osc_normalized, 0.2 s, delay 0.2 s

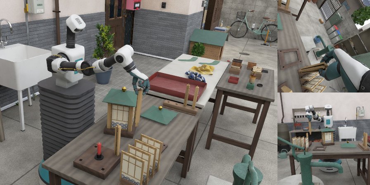R 724 -265 1187, 11 -15 -98, 83 55 1, 18, tips 15 30 124, 24 63 125, 6 64 125, -10 38 58, -21 40 52. Base. Camera 1257 -1448 1758, -38 83 -40, 89 45 8

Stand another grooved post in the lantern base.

[-0.076, -0.329, -0.127, 0.000, 0.006, -0.185, 0.92, 0.000, 0.000, 0.000, 0.000, 0.000, 0.000, 0.000, 0.000, 0.000, 0.000, 0.000, 0.000, 0.000, 0.000, 0.000, 0.000, 0.000, 0.000]
